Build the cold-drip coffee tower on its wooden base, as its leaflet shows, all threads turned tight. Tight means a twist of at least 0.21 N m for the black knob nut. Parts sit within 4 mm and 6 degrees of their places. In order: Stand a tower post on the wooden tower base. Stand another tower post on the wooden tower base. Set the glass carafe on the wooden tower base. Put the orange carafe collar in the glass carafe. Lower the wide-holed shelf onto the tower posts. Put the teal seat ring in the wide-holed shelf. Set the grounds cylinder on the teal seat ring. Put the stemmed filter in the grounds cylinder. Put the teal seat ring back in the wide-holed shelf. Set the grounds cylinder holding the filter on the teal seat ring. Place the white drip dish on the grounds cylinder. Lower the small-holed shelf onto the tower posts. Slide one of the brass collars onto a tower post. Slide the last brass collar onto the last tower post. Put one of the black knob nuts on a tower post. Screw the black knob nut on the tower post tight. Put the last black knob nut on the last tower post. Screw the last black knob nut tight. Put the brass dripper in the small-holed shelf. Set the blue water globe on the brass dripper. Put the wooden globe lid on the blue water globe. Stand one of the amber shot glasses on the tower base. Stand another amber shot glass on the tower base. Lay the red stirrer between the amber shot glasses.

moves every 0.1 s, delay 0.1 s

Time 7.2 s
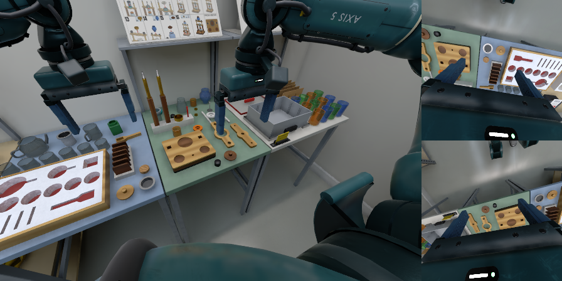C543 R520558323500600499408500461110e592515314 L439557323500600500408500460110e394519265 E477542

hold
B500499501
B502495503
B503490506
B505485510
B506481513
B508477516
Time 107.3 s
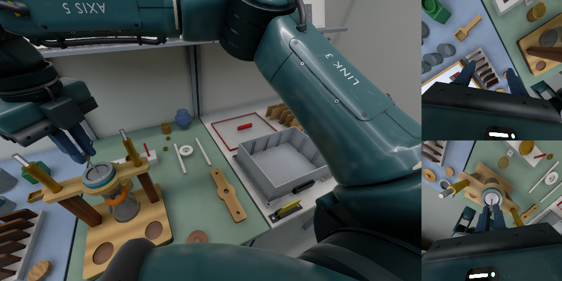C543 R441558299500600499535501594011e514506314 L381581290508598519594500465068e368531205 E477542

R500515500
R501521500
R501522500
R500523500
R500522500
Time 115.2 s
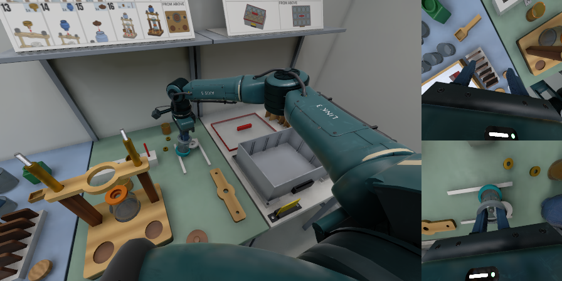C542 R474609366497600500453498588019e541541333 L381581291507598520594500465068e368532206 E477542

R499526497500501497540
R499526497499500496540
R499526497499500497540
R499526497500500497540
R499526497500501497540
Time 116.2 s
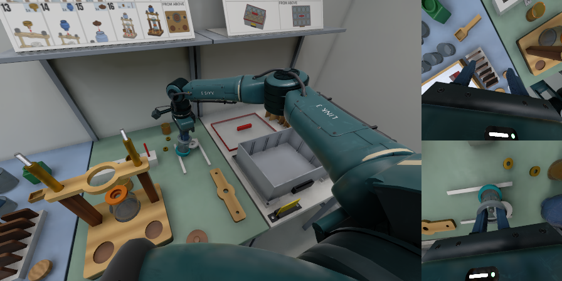C542 R474609366497600500453499588019e541541333 L381581291507598520594500465068e367532206 E477542

R499526497500501497540
R499526497500500497540
R498526497500500497540
R498526497500500496540
R498526497500500497540
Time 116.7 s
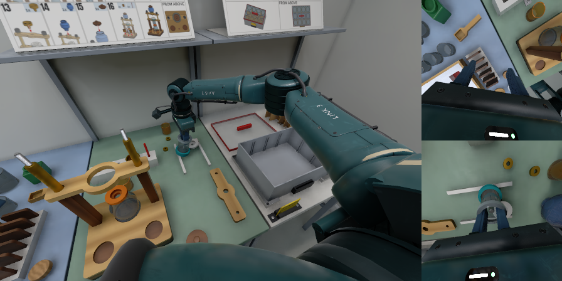C542 R474609366497600500453498588019e541541333 L381581291507598520594500465068e367532206 E477542

R499526497499501497540
R499526496499501497540
R498526496500500497540
R498526496500500497540
R498526496499500497540
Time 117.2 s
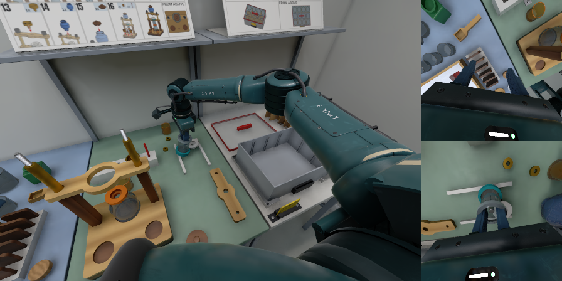C542 R474609366497600501454498589019e541541333 L381581291507598520594500465068e367531206 E477542

R498526496499500497540
R498526496500500497540
R498525496500500497540
R499526496499500497540
R499526496499501497540
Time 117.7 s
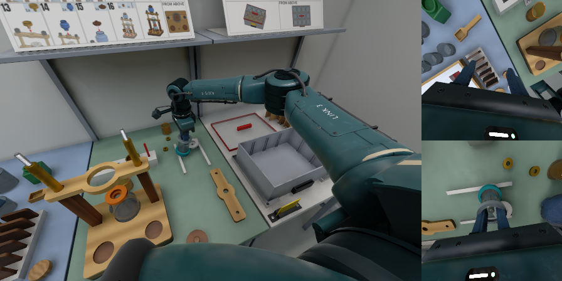C542 R474609366497600500453498588019e541541333 L381581291507598520594500465068e368532206 E477542

R498525496499501497540
R498525496499500497540
R498525496500500497540
R498525496500500497540
R498525496499500497540
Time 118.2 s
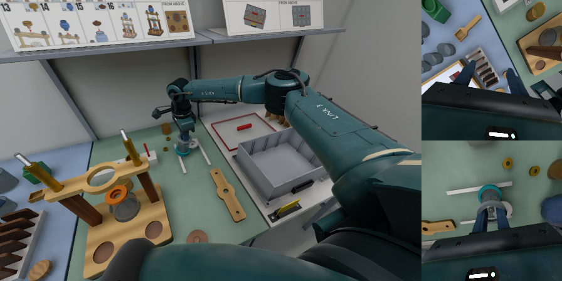C542 R474609366497600501454498589019e541541333 L381581291507598520594500465068e367531206 E477542

R498526496499500497540
R499525496499500497540
R499525496499500497540
R498525496499500497540
R498525496500500497540
R498525496500500497540
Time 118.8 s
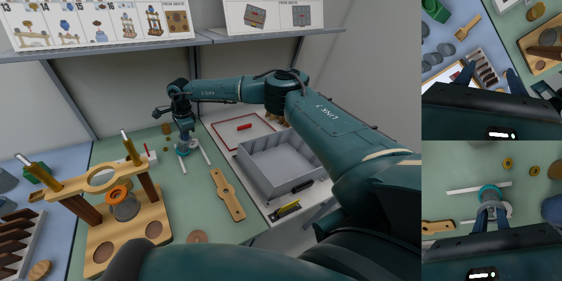C542 R474609367497600501454498589019e541541333 L381581291507598520594500465068e367531206 E477542

R499525496499500497540
R499525496499500497540
R498525496499501497540
R498525496499501497540
R498525496499500497540
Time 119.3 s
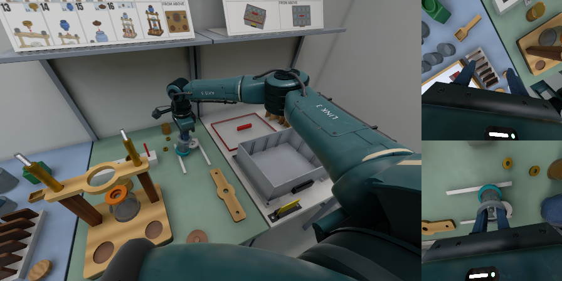C542 R474609367497600500454498589019e541541333 L381581291507598520594500465068e367531206 E477542

R498525496499500497540
R498525496500500497540
R499525495500500497540
R499525496499500497540
R498525496499500497540
R498525496499500497540
